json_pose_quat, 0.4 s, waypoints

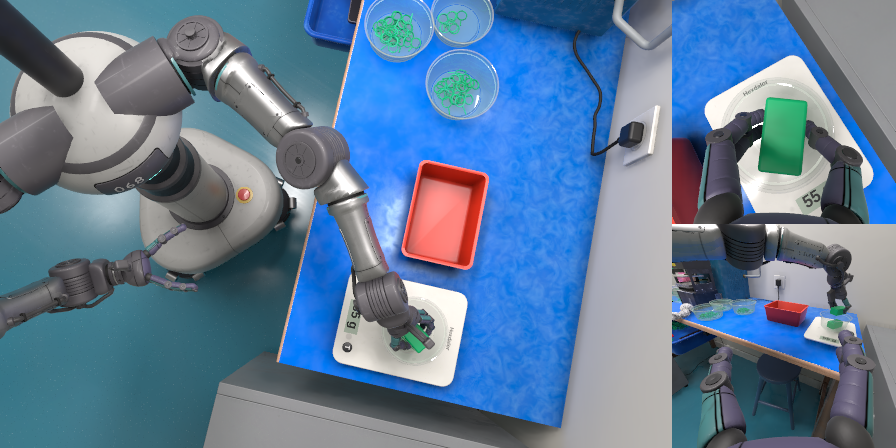R 260 -6 158, 33 94 -7, 94 -32 11, 83, tips 0 -50 96, 8 49 97, -8 49 97. L 563 241 92, 53 14 -84, 18 -98 -5, 28, tips 0 20 96, 8 -19 96, -8 -19 97. Camera 444 152 1056, -11 8 -99, 53 85 1
{"right": {"position": [0.260, -0.006, 0.158], "rotation": [0.363, -0.570, -0.458, -0.577], "gripper": 0.083, "thumb": [0.000, -0.050, 0.096], "index": [0.008, 0.049, 0.097], "middle": [-0.008, 0.049, 0.097]}, "left": {"position": [0.563, 0.241, 0.092], "rotation": [0.050, -0.955, -0.079, -0.281], "gripper": 0.028, "thumb": [0.000, 0.020, 0.096], "index": [0.008, -0.019, 0.096], "middle": [-0.008, -0.019, 0.097]}}

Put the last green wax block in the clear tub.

{"left": {"position": [0.564, 0.243, 0.064], "gripper": 0.013, "thumb": [0.000, 0.008, 0.093], "index": [0.008, -0.010, 0.094], "middle": [-0.008, -0.010, 0.095]}}
